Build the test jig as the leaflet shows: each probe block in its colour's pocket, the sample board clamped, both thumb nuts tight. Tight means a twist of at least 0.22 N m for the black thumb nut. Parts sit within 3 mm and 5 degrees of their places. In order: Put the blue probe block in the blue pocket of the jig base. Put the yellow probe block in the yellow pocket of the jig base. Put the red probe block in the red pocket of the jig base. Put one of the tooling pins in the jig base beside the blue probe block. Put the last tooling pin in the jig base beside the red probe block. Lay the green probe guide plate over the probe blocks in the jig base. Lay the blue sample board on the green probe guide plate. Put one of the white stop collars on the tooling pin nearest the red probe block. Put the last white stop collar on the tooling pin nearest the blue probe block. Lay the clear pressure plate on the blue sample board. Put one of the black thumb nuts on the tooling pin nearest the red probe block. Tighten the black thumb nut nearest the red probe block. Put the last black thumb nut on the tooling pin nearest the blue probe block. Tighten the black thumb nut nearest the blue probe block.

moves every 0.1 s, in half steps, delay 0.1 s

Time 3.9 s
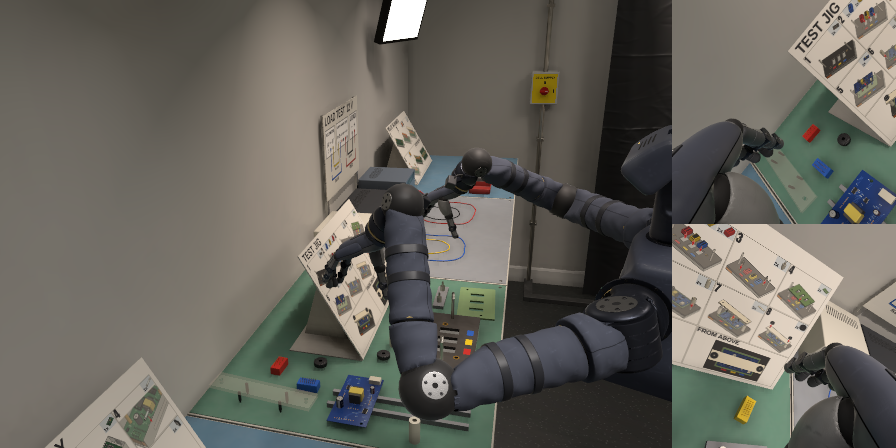C521 R560646611500600500421500561096t515488623i521606624m504606625r487607622l472604602e648633620 L507633508500600500579500439096t515512623i521394624m504394625r487393622l472396602e530642437

hold
R500498500 L500498500
R500490500e500492500 L500490500e500492500
R500482500e500482500 L500482500e500482500
R500474500e500472500 L502472500e500472498
R502466498e502464500 L502466500e500466498
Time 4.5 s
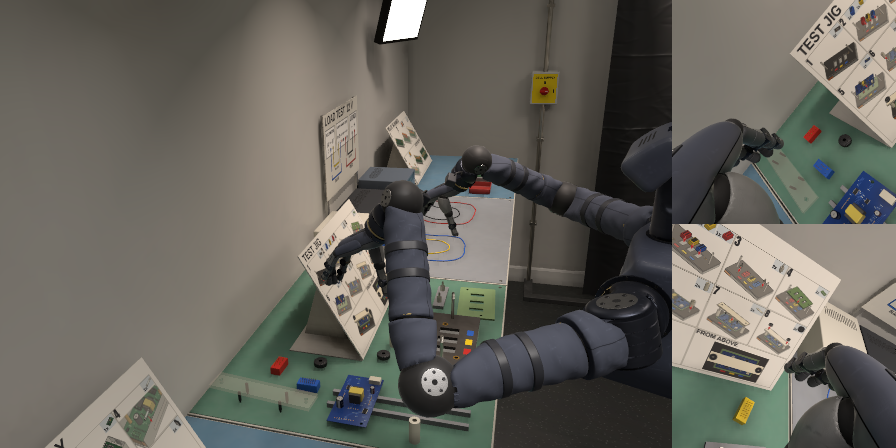C521 R559644611500600500421500561096t515488623i521606624m504606625r487607622l472604602e648631620 L506631508500600500579500439096t515512623i521394624m504394625r487393622l472396602e530640437

R502456498e500458500 L500458500e500458500
R500450500e498454500 L500450500e499454504
R500446500e498450500 L500446500e499450504
R500450500e500452500 L500450500e500452502
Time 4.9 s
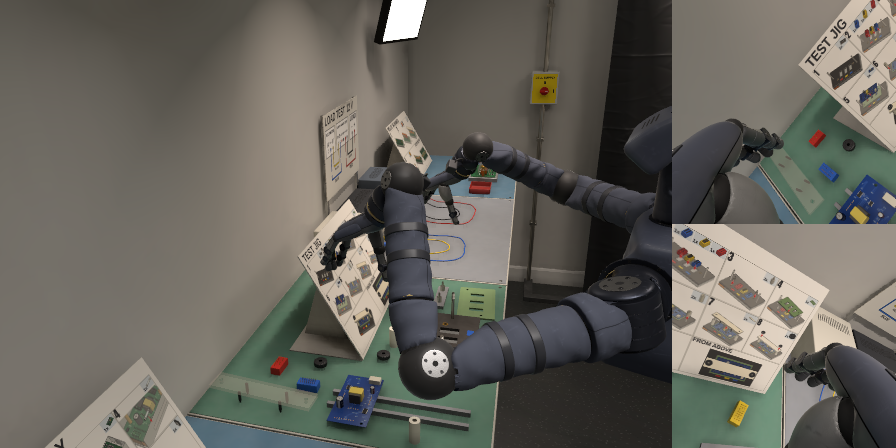C521 R560635610500600500421500561096t515488623i521606624m504606625r487607622l472604602e648623620 L507622508500600500579500439096t515512623i521394624m504394625r487393622l472396602e529631438

R500452500e500454500 L502452498e500454500
R500452500e500454500 L502452498e500454500
R502452500e500454500 L500452500e500454500
R502454500e502454500 L500456500e500454500
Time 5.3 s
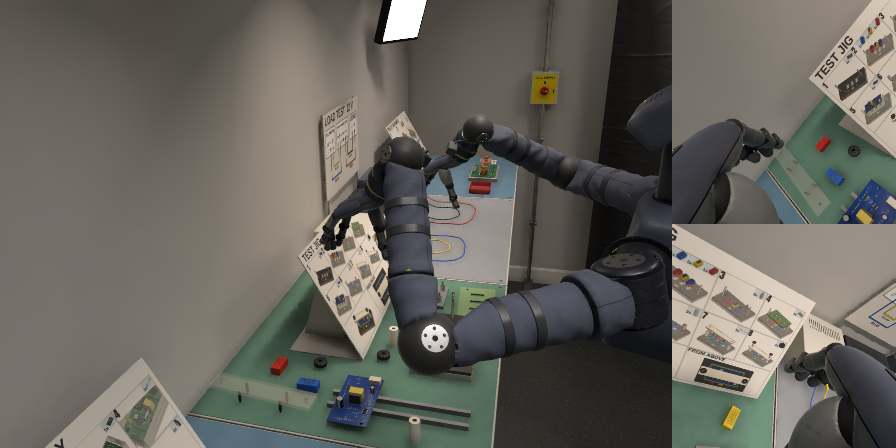C521 R559623610500600500421500561096t515488623i521606624m504606625r487607622l472604602e647610620 L507610508500600500579500439096t515512623i521394624m504394625r487393622l472396602e529618438

R500456500e500456500 L500456500e500456500
R500456500e500456500 L500454500e500456500
R500454500e500454500 L500454500e500454500
R500454500e500454500 L500454500e500454500
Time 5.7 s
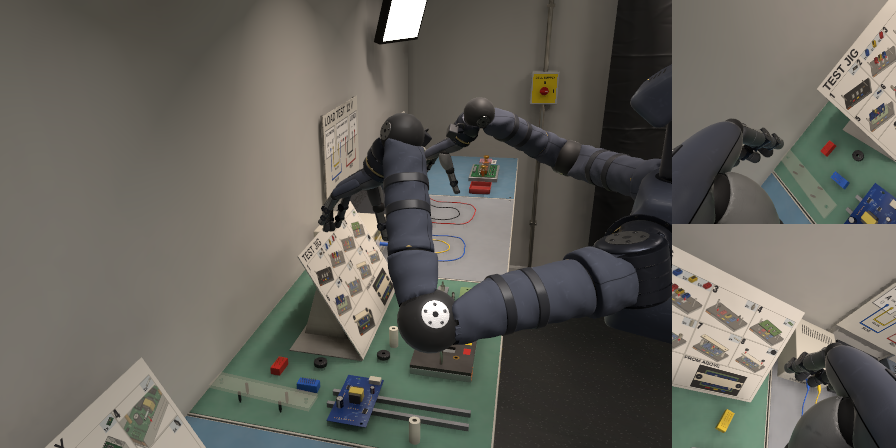C521 R560615610500600500421500561096t515488623i521606624m504606625r487607622l472604602e647602620 L507601508500600500579500439096t515512623i521394624m504394625r487393622l472396602e529611438

R500458500e500456500 L502458500e500456498
R500458500e500458500 L502458500e500458500
R502458500e502460500 L500460500e500460500
R500458500e500458500 L500458500e500460500
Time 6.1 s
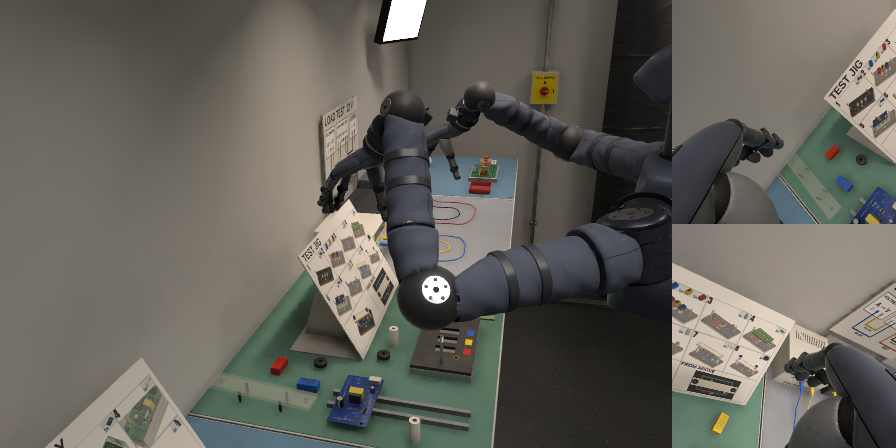C521 R559604611500600500421500561096t515488623i521606624m504606625r487607622l472604602e647591620 L507591508500600500579500439096t515512623i521394624m504394625r487393622l472396602e529599438

R500458500e500458500 L500458500e500458500
R500458500e500458500 L500456500e500458500
R500456500e500456500 L500456500e500456500
R500456500e500456500 L500456498e500456498
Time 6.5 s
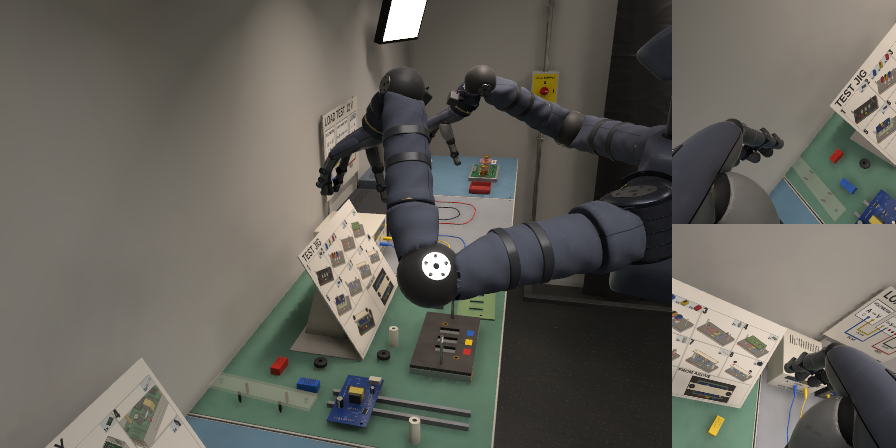C521 R559596611500600500421500561096t515488623i521606624m504606625r487607622l472604602e647584620 L507583508500600500579500439096t515512623i521394624m504394625r487393622l472396602e529592438

R502456500e500458500 L500458498e500458498
R502460500e500460500 L500460500e500460500
R500462500e500460500 L500462500e500460500
R500462500e500462500 L502462500e500462500
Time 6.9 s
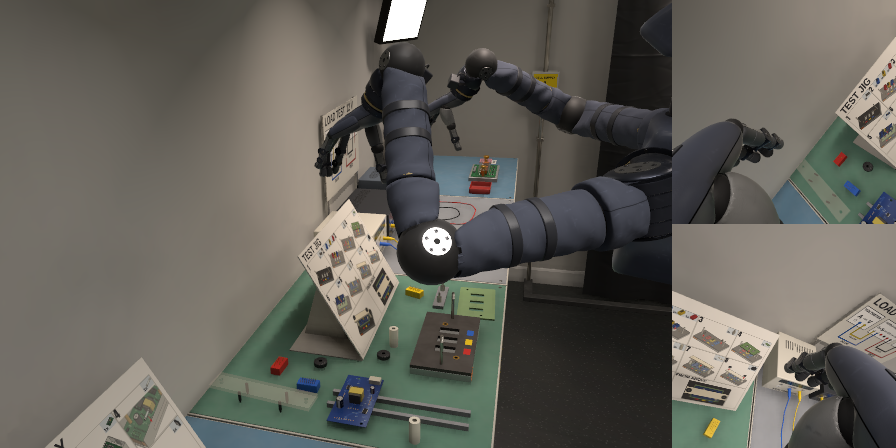C521 R560587611500600500421500561096t515488623i521606624m504606625r487607622l472604602e647575620 L507574508500600500579500439096t515512623i521394624m504394625r487393622l472396602e529583438

R500462500e500464500 L502462500e500464500
R500468498e502466500 L500468500e503464496
R500478498e502472502 L500478500e503472494
R500488500e502482498 L500486500e501484494
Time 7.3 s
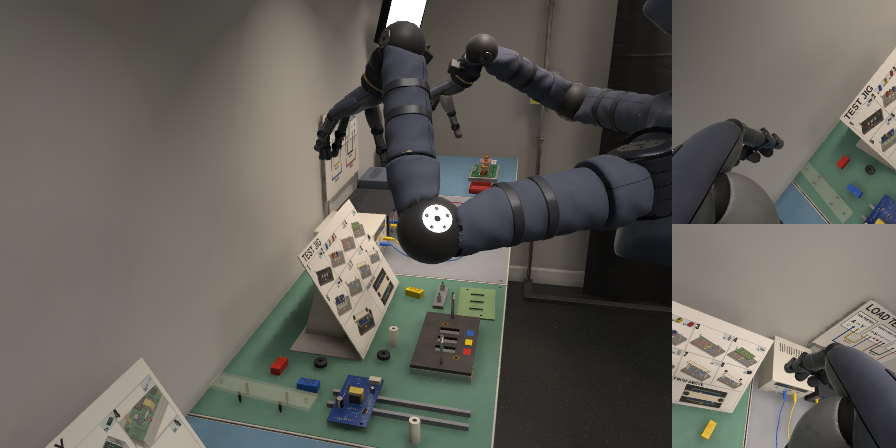C521 R559579610500600500421500561096t515488623i521606624m504606625r487607622l472604602e647567620 L507566508500600500579500439096t515512623i521394624m504394625r487393622l472396602e529575438

R500496500
hold
hold
hold
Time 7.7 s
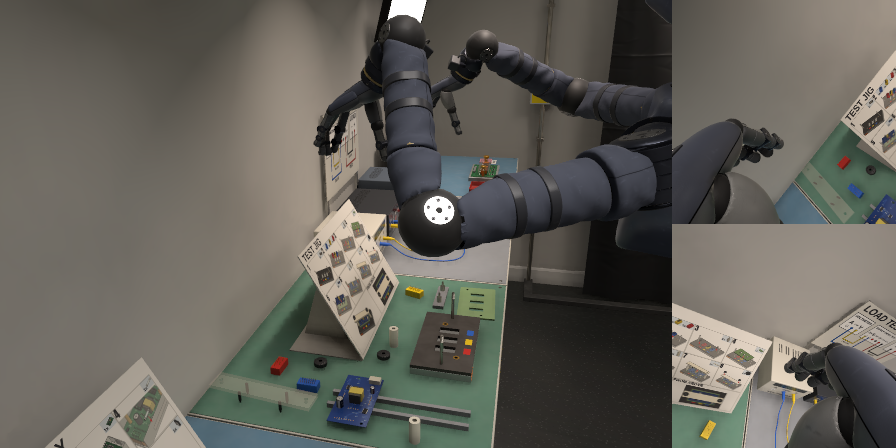C521 R560578610500600500421500561096t515488623i521606624m504606625r487607622l472604602e648565620 L507564508500600500579500439096t515512623i521394624m504394625r487393622l472396602e530573437

hold
B501500498
B508500489
B518500473
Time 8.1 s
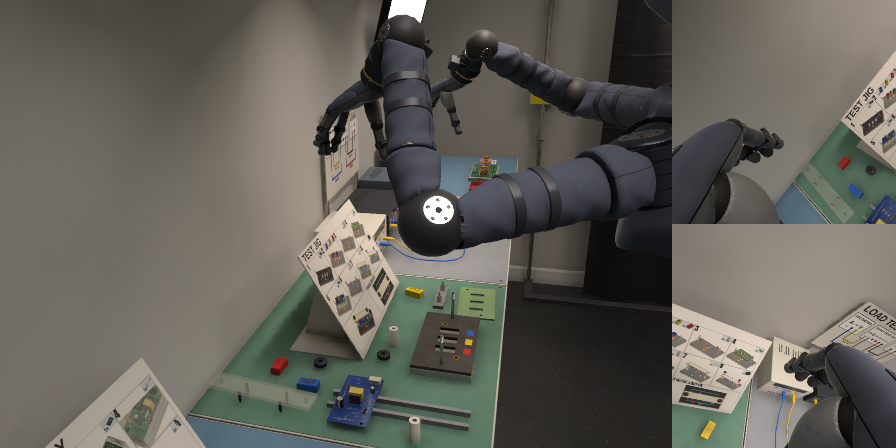C521 R560578611500600500421500561096t515488623i521606624m504606625r487607622l472604602e648564620 L507564508500600500579500439096t515512623i521394624m504394625r487393622l472396602e529573437

R498502510 L496502509 B529499456
B538498443
R497508518 B545497435
B547497432
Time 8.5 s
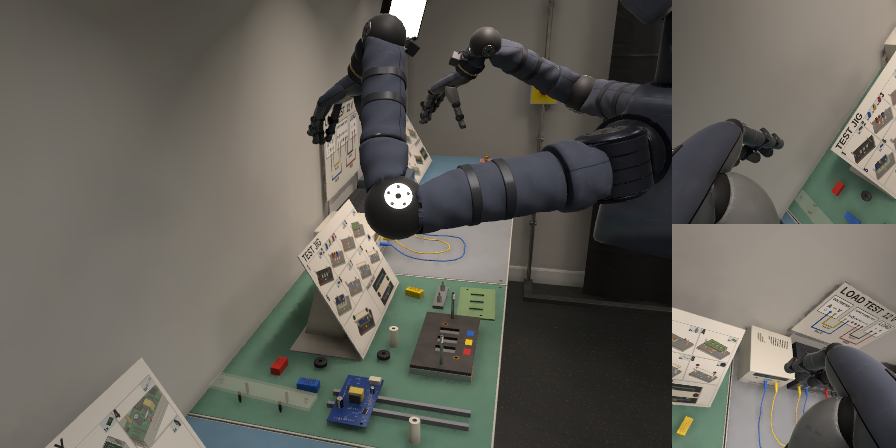C521 R567577628500600501429500570096t515488623i521606624m504606625r487607622l472604602e655564628 L502564532500600501572501430096t515512623i521394624m504394625r487393622l472396602e516573460

R504500503 L503498505 B546497433
L507496495 B541498439
B534498450
B525499463
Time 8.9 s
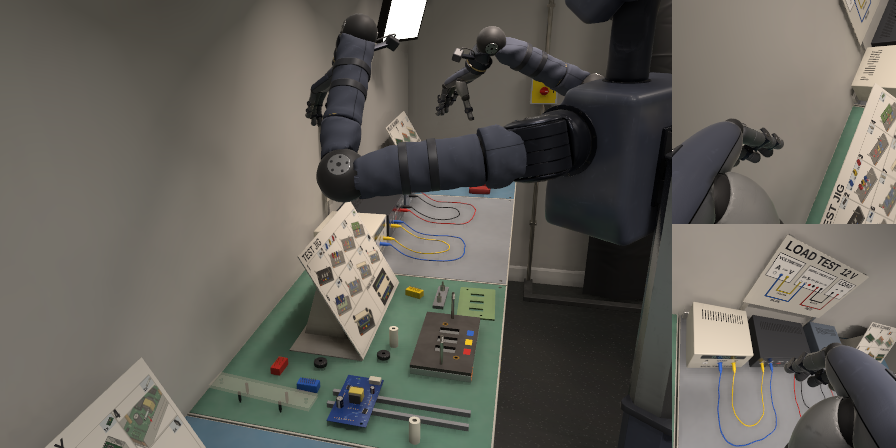C521 R582578659500600500444500583096t515488623i521606624m504606625r487607622l472604602e669564639 L499565578500600500556499417096t515512623i521394624m504394625r487393622l472396602e499573503

L502496490 B514499480
R498496491 B507500498
R496494487 L499496485 B508500515
B515500530
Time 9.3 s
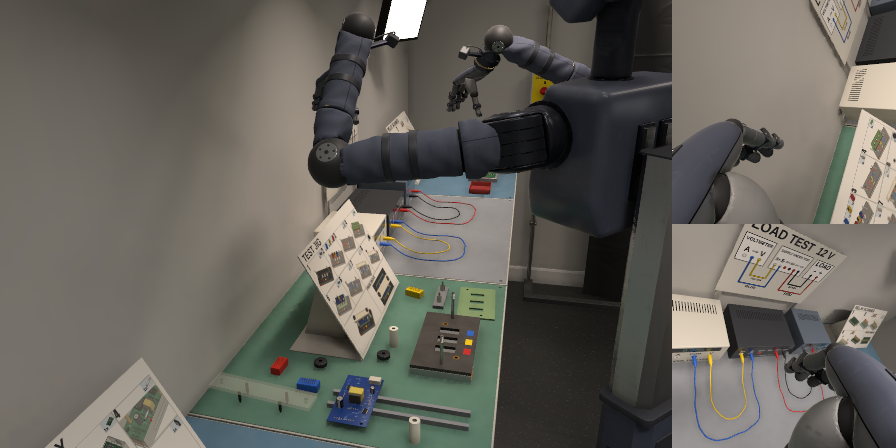C521 R588578669500600499450500586096t515488623i521606624m504606625r487607622l472604602e674565643 L501565594500600499550499414096t515512623i521394624m504394625r487393622l472396602e495573518

R492500498 L493502497 B523501544
B530501557
R488508510 L488508510 B535502566
B538502571
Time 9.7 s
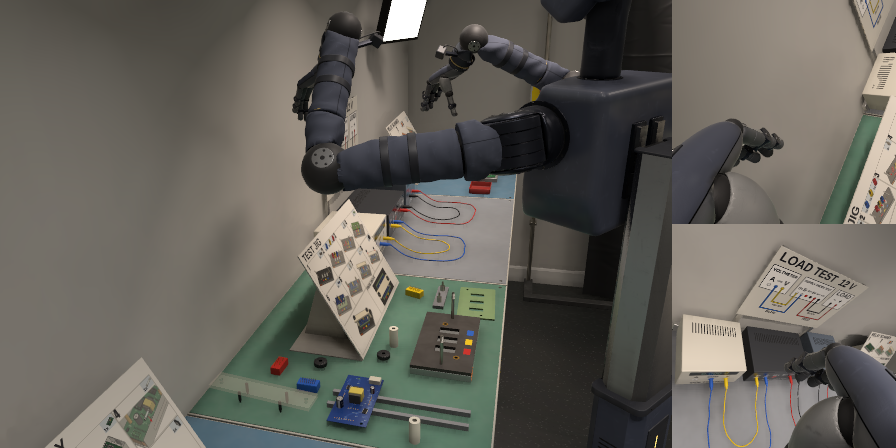C521 R566577667500600500440500580096t515488623i521606624m504606625r487607622l472604602e653564654 L488564583500600500561500420096t515512623i521394624m504394625r487393622l472396602e491573509

L497500493 B539502573
B538502572
L503496493 B535502568
R502498498 B531502559
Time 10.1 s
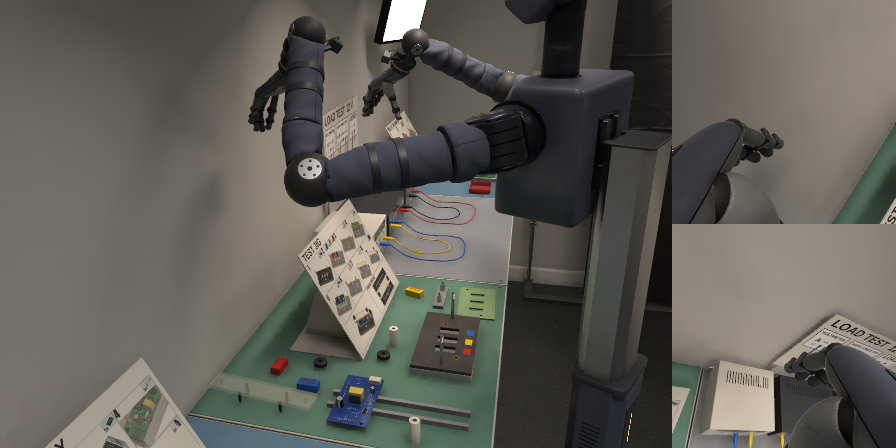C521 R524578664500600500424500565096t515488623i521606624m504606625r487607622l472604602e613564668 L466564564500600500576500435096t515512623i521394624m504394625r487393622l472396602e486573492

B525501547
L504498503 B517501533
R508496502 L508498502 B509501517
R512494500 L510496500
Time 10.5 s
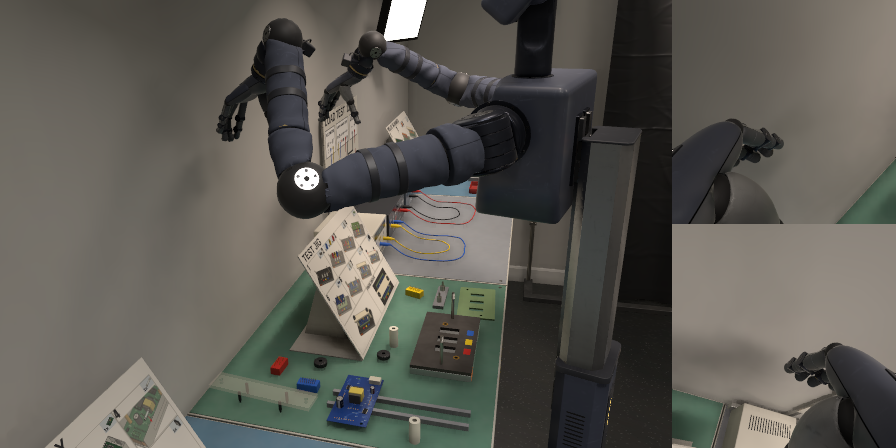C521 R497578656501600500415501553096t515488623i521606624m504606625r487607622l472604602e585564673 L454565549501600500585500447096t515512623i521394624m504394625r487393622l472396602e485573480

R514496501 L512494502
hold
hold
hold
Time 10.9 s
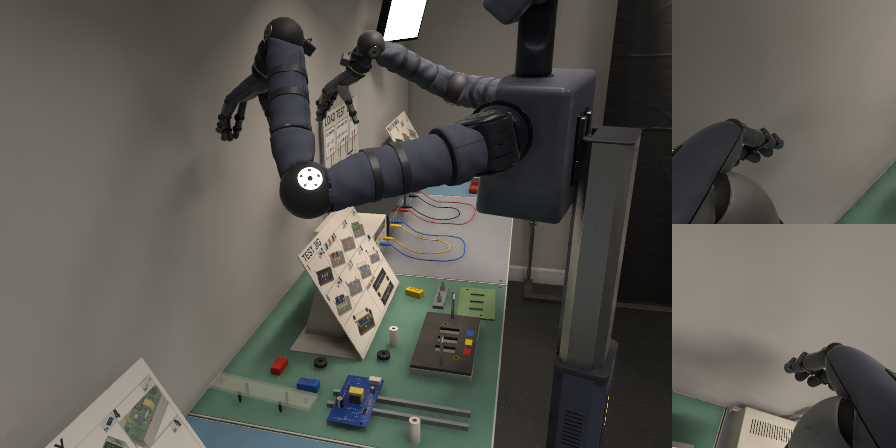C521 R498577655500600500415500553096t515488623i521606624m504606625r487607622l472604602e584564673 L455564548500600500585500447096t515512623i521394624m504394625r487393622l472396602e485573480

hold
R498498498
hold
L504498499
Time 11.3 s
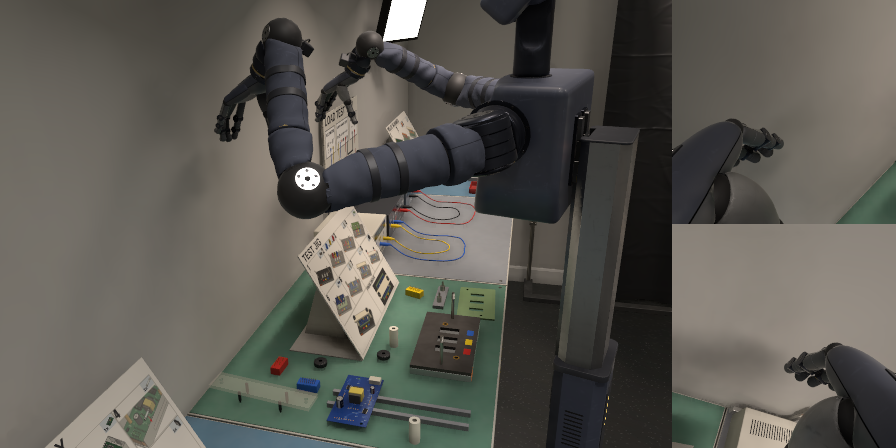C521 R497578655500600500415500553096t515488623i521606624m504606625r487607622l472604602e584564673 L454564548500600500585500447096t515512623i521394624m504394625r487393622l472396602e485573480

B500500500
L500500502
Li501500500r500511501l500502501
Li502500500m501500500r500542494l502524507
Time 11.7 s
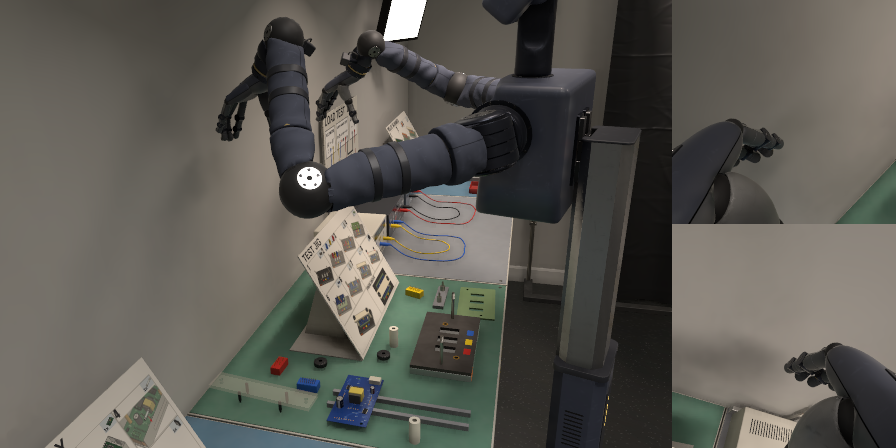C521 R497577655500600500415500553096t515488623i521606624m504606625r487607622l472604602e584564673 L455564548500600500585500447096t515512623i521394624m504394625r487393622l472396602e485573480

Li502500500m502500500r502563467l506554496
Lr503550448l507560468
Ll505537455
L500500500l501511465
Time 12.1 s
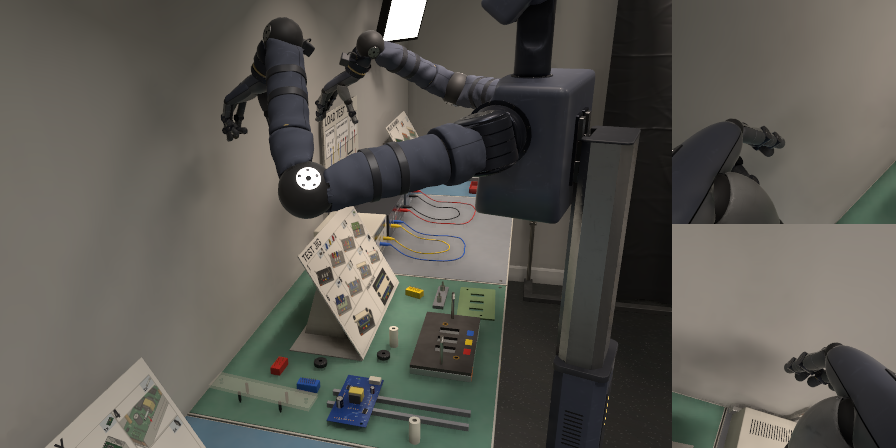C521 R497577655500600500415500553096t515488623i521606624m504606625r487607622l472604602e584564673 L455564548500600500585500447096t515512623i523394624m506394625r489457590l477451597e485573480

Ll500500486
Lt500499500i500502501m500501500r500499495l500499494
L503512496t500491501i500512501m500509500e505502487
L507532493t500489501i500514501m500512500e512508470
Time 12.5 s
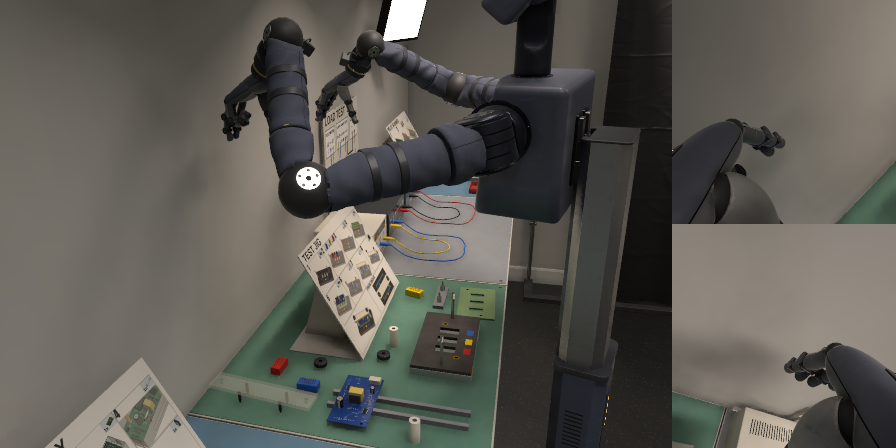C521 R497578655500600500415500553096t515488623i521606624m504606625r487607622l472604602e584564673 L455564548500600500585500447096t515512623i523395624m506394625r490460569l478462562e485573480

L510554488500498500500t500486501i501511500m500512500
L513570484500496500500t500488500i501509500m500512500
L514584482500496500500t500494500i500504500m500505500
L516592481500496500500t500495500i500504500m500505500
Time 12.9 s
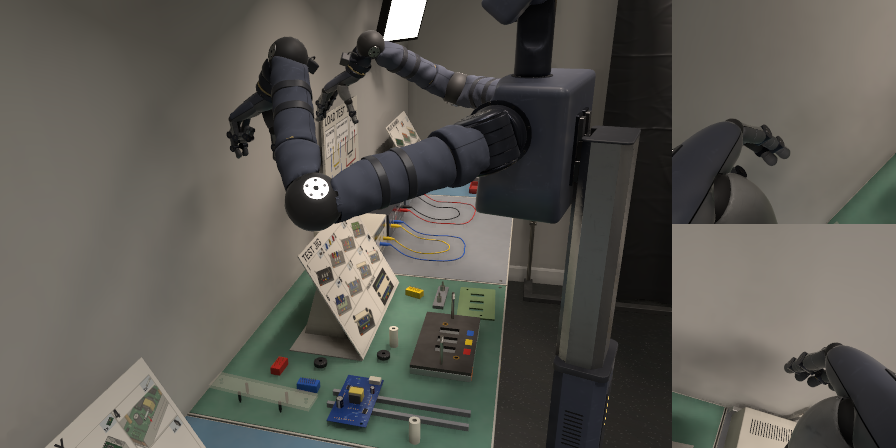C521 R497577655500600500415500553096t515488623i521606624m504606625r487607622l472604602e584564673 L457575546500600500586500449072t515496624i524411626m506409625r490460566l479461560e488577472

L518598479500494500500t500495500i500501500m500502500
L520600479500494500500t500486500i500504500m500506500r500500498l500500498
L518600479500494500500t500496500i500502500m500502500r500500499l501500500
L518600479500492500500t500504500i500500499r500500501
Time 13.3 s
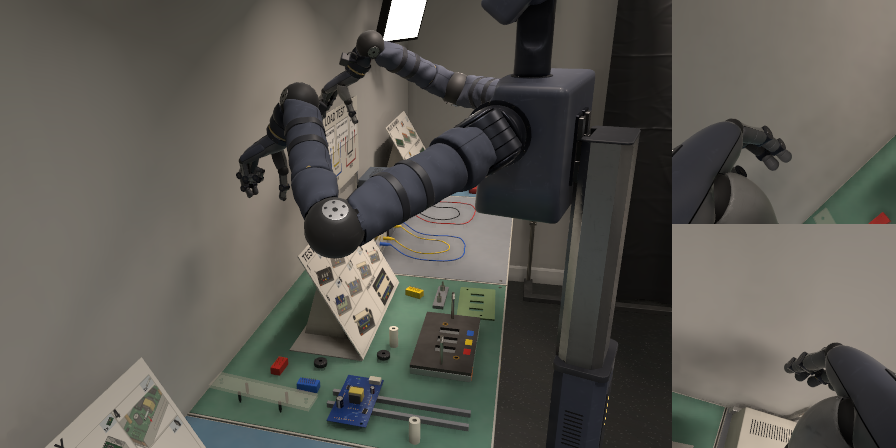C521 R497577655500600500415500553096t515488623i521606624m504606625r487607622l472604602e584564673 L460596542500600500588500452059t515488624i524415626m506414625r490460566l478461559e497583459

L518600479500492500500t500507500i500499500r500500501l500500501
L518600479500492500500i500499500
L518600479500492500500
L518600479502492500500
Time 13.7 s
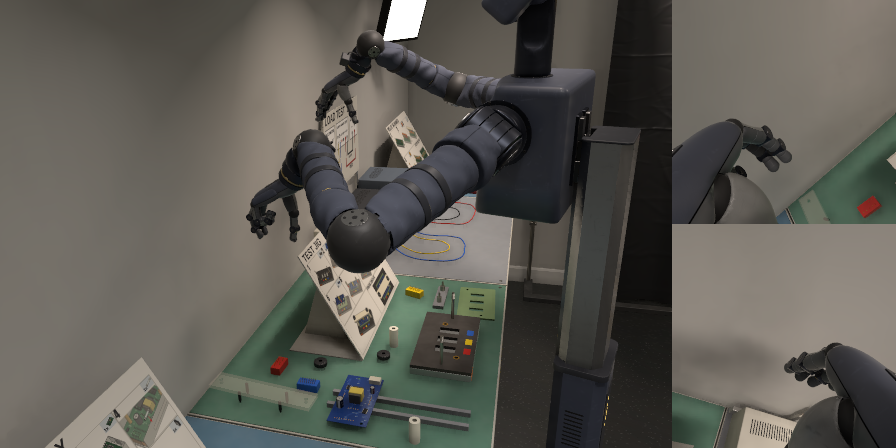C521 R497577655500600500415500553096t515488623i521606624m504606625r487607622l472604602e584564673 L464617537500600500590500457061t515491624i524415625m506415625r490460566l479461560e505584449

L518602479502494500500
L518600479500494500500
L518600479500492500500
L518600481500492500500e515522497
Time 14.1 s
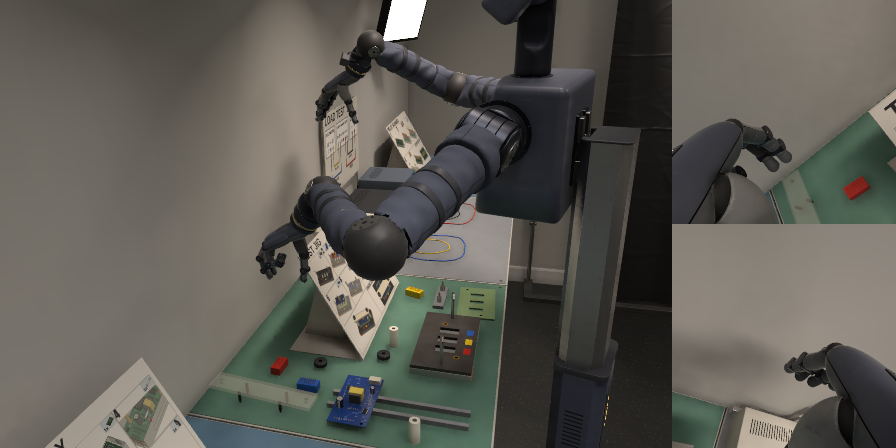C521 R497577655500600500415500553096t515488623i521606624m504606625r487607622l472604602e584564673 L468639533500600500592500462062t515491624i524415625m506415625r490460566l478461560e511585444

L518602481500492500500
L516600481500494500500
L516600479500494500500
L518598479500494500500
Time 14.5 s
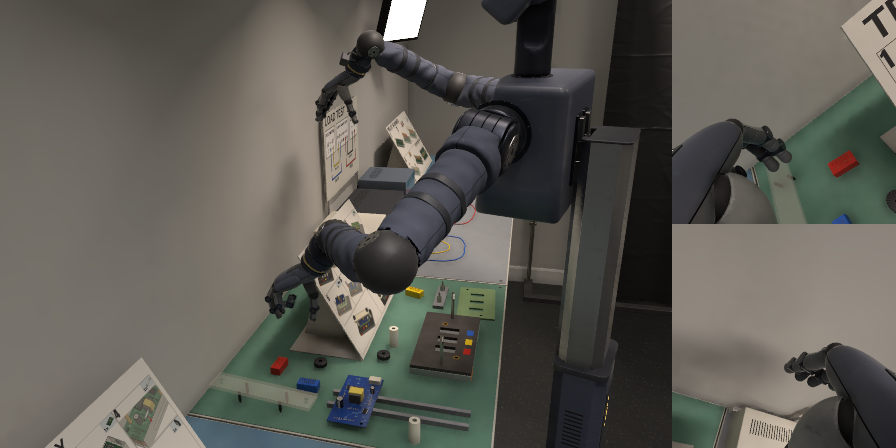C521 R497577655500600500415500553096t515488623i521606624m504606625r487607622l472604602e584564673 L471661529500600500594500467062t515491624i524415625m506415625r490460566l478461560e514592444

L516590483
L513580486500496502500
L510564490
L507550495
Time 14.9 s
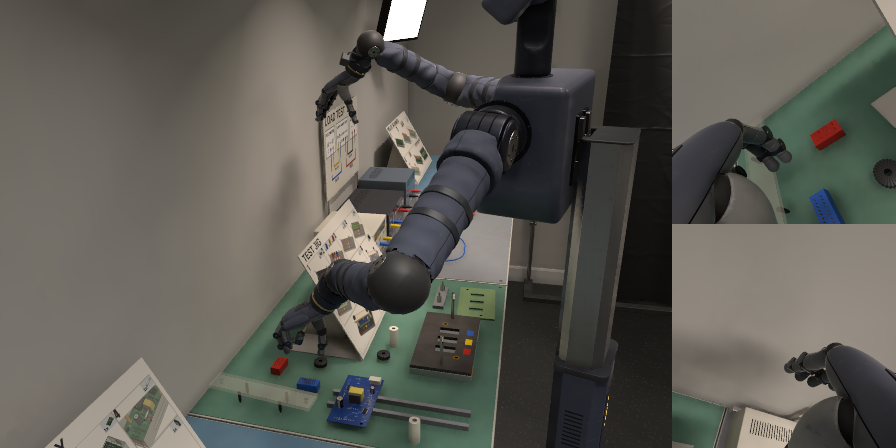C521 R497577655500600500415500553096t515488623i521606624m504606625r487607622l472604602e584564673 L474681525500600500595500470062t515491624i524415625m506415625r490460566l478461560e519601445

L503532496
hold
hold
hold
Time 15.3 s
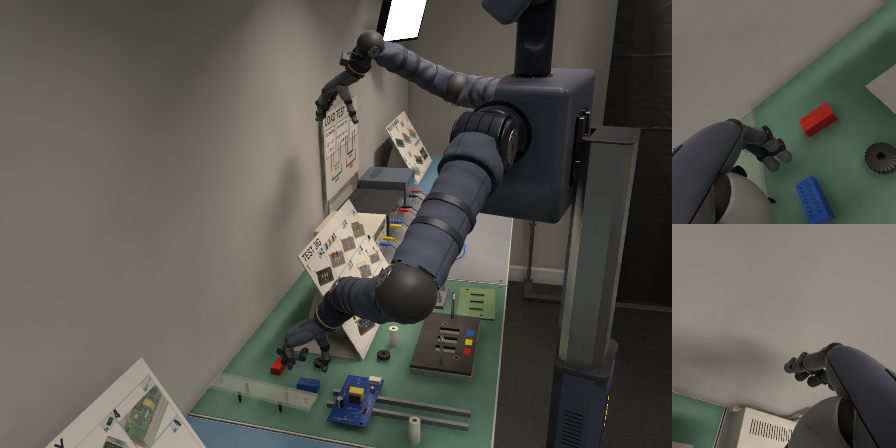C521 R497577655500600500415500553096t515488623i521606624m504606625r487607622l472604602e584564673 L475688524500600500596501470062t515491624i524415625m506415625r490460566l478461560e522605447

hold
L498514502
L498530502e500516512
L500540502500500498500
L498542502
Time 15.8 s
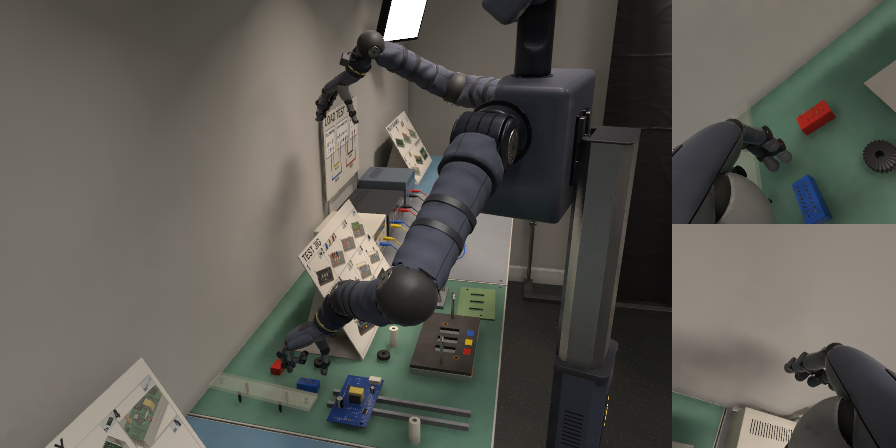C521 R497577655500600500415500553096t515488623i521606624m504606625r487607622l472604602e584564673 L475691524500600500596500470062t515491624i524415625m506415625r490460566l478461560e522606448

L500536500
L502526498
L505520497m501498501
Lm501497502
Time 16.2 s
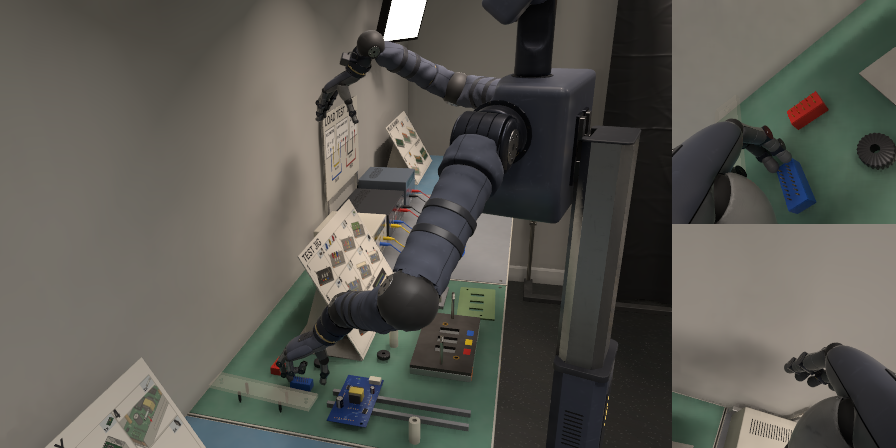C521 R498577655500600500415500553096t515488623i521606624m504606625r487607622l472604602e584564673 L474697524499600501595501470061t515491624i524415625m506417624r490460566l478461560e523610450

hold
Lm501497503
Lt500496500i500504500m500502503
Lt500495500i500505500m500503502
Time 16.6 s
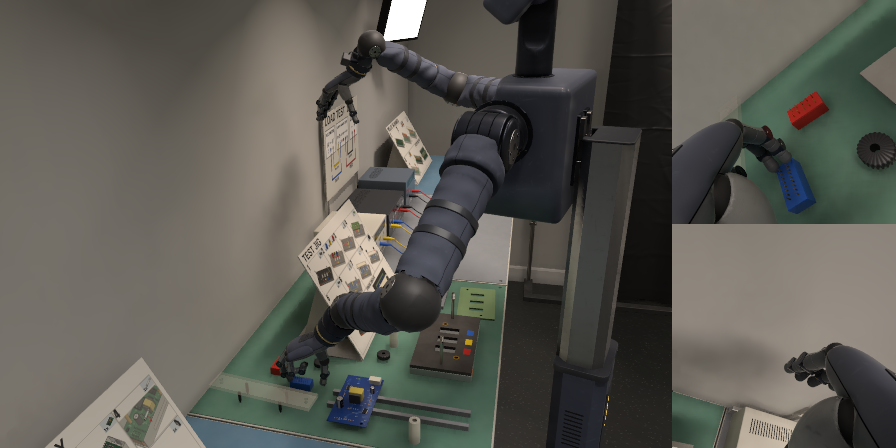C521 R498577655500600500415500553096t515488623i521606624m504606625r487607622l472604602e584564673 L474697524498600501595502470061t515491624i524415625m506417623r490460566l478461560e523611450

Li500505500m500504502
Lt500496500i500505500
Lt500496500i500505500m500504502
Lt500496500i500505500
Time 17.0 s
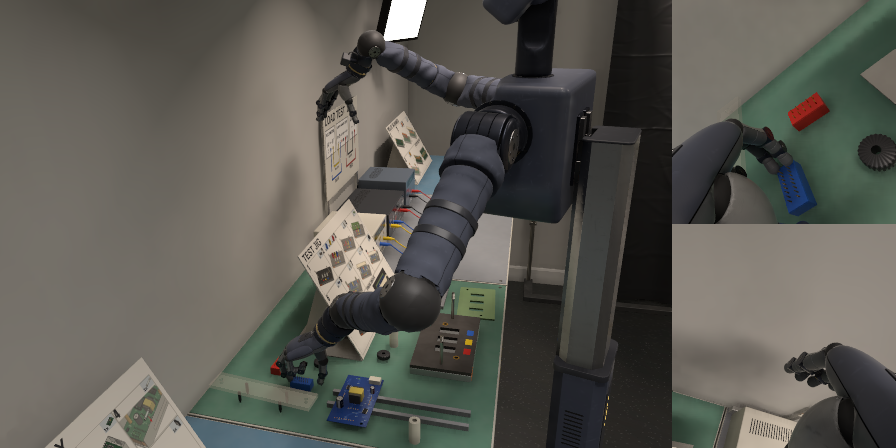C521 R498577655500600500415500553096t515488623i521606624m504606625r487607622l472604602e584564673 L474697525497600501595503470053t515486625i524419625m506419624r490460566l478461560e523611450

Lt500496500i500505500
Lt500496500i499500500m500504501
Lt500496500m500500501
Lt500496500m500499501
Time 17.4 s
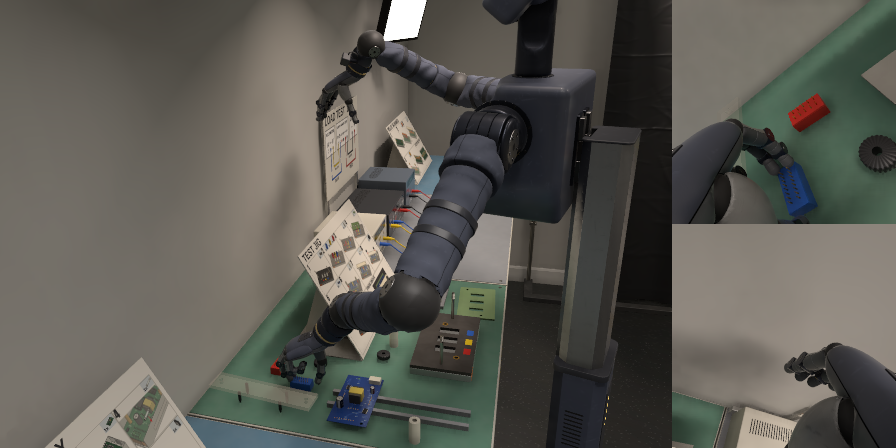C521 R498577655500600500415500553096t515488623i521606624m504606625r487607622l472604602e584564673 L474697525497600501595503470046t515482625i524421626m506420624r490460566l478461560e523611450

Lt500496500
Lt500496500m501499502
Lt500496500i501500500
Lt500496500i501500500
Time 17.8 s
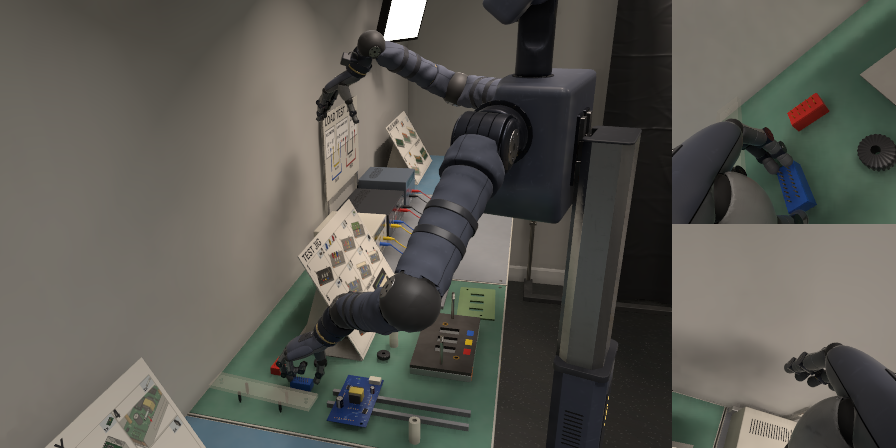C521 R498577655500600500415500553096t515488623i521606624m504606625r487607622l472604602e584564673 L474697525497600501595503470043t515477625i523419625m506419624r490460566l478461560e523611450

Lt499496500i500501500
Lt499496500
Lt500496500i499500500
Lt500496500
